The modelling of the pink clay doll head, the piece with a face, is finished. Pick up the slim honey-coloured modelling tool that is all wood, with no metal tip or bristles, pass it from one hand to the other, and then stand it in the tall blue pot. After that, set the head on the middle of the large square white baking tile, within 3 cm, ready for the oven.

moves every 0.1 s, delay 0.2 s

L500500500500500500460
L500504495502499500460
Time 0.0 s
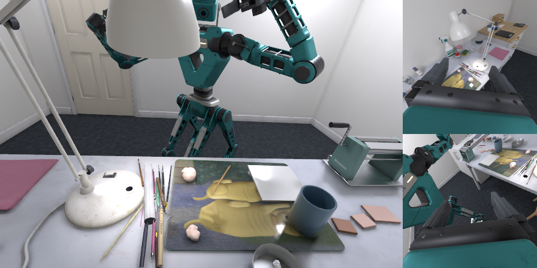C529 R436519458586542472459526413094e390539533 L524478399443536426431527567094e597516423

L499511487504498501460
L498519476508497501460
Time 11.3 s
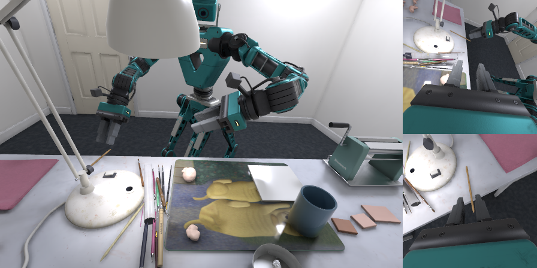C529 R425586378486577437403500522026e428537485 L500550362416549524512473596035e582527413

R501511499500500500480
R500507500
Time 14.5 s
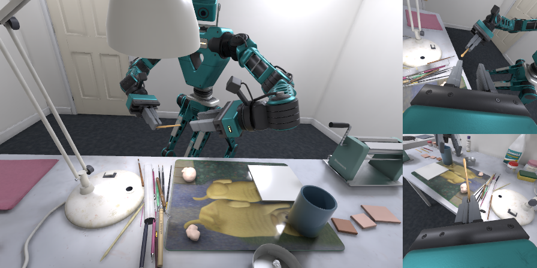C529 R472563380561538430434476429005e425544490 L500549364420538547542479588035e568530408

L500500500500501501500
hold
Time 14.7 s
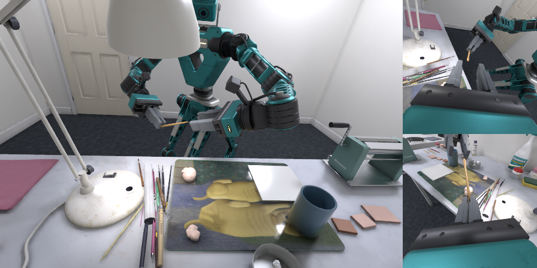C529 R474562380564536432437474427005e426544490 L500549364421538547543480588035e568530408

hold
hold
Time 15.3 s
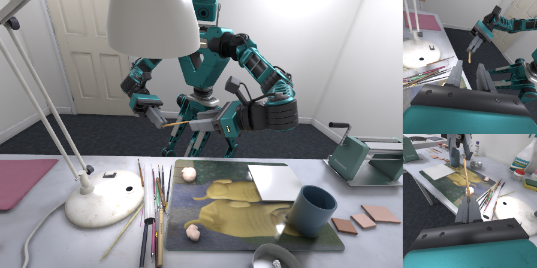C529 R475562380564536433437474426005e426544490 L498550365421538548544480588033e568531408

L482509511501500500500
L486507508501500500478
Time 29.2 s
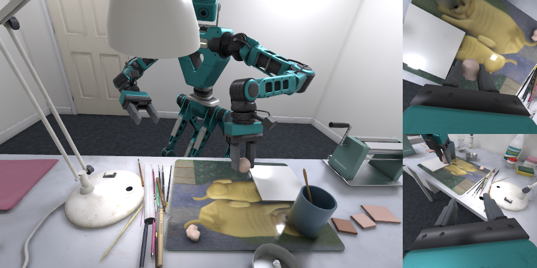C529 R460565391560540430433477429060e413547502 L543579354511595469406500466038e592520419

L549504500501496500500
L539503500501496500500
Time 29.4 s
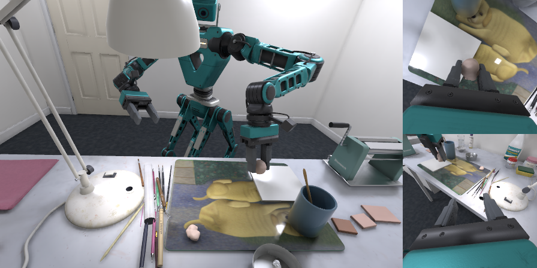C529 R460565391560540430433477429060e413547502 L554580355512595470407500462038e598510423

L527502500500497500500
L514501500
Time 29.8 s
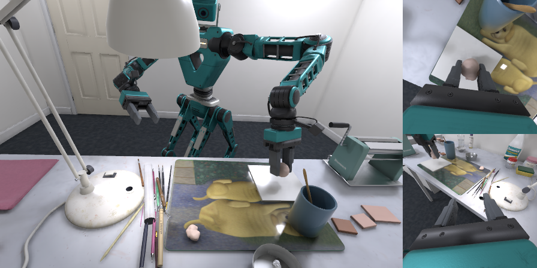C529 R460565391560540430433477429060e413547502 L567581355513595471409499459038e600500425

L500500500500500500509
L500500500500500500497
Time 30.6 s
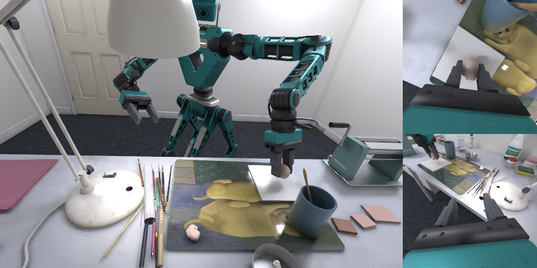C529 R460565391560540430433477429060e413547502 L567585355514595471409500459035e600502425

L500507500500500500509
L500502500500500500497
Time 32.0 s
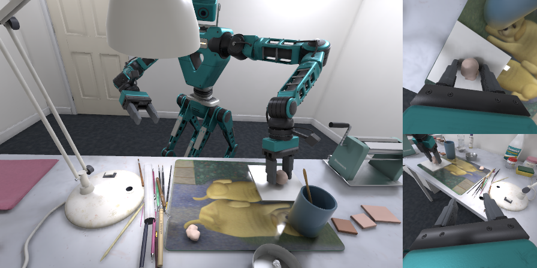C529 R460565391560540430433477429060e413547502 L567589355514595471409500459053e599505424

L497475501
L493465502
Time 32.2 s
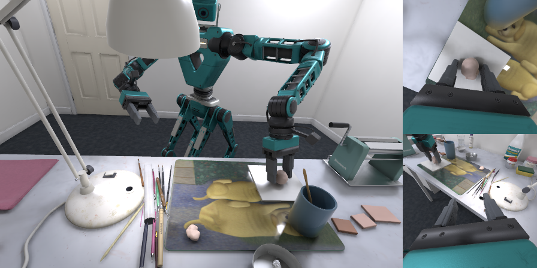C529 R460565391560540430433477429060e413547502 L567586355514595471409500459053e600503425

L486462503
L477466503
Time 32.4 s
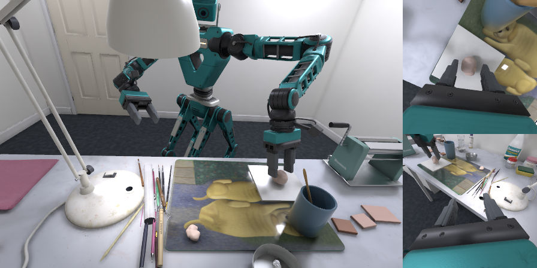C529 R460565391560540430433477429060e413547502 L566579356514595471409500459053e600499426

L474474502
L479482501
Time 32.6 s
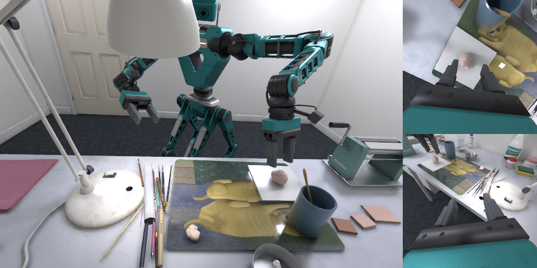C529 R460565391560540430433477429060e413547502 L561571356514595470409500459053e600499426

L487489501
hold
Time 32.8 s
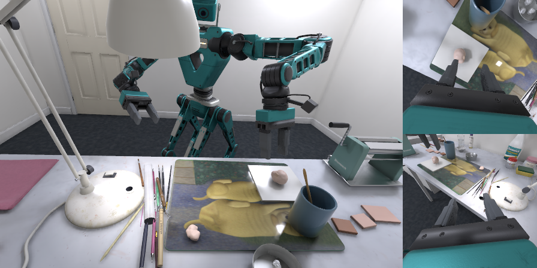C529 R460565391560540430433477429060e413547502 L556566357514595471409500459053e600503425

L499500500
hold
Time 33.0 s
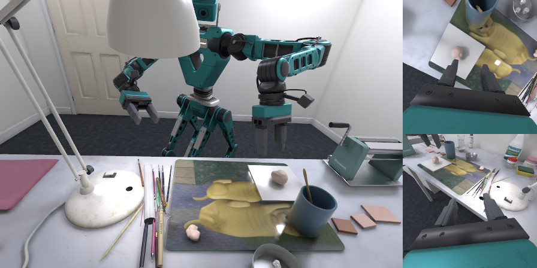C529 R460565391560540430433477429060e413547502 L554565357514595471409500459053e599504424

hold
hold
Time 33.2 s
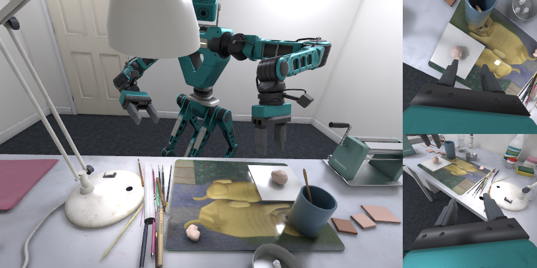C529 R460565391560540430433477429060e413547502 L554565357514595471409500459053e599504424

hold
hold
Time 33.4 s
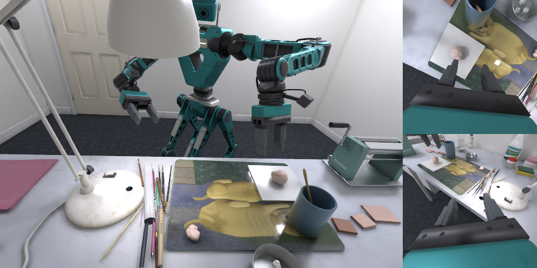C529 R460565391560540430433477429060e413547502 L554565357514595471409500459053e599504424

hold
hold
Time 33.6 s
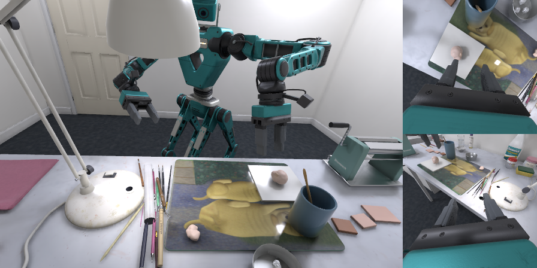C529 R460565391560540430433477429060e413547502 L554565357514595471409500459053e599504424

hold
hold
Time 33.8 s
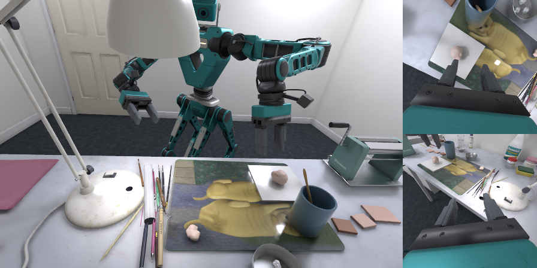C529 R460565391560540430433477429060e413547502 L554565357514595471409500459053e599504424

done
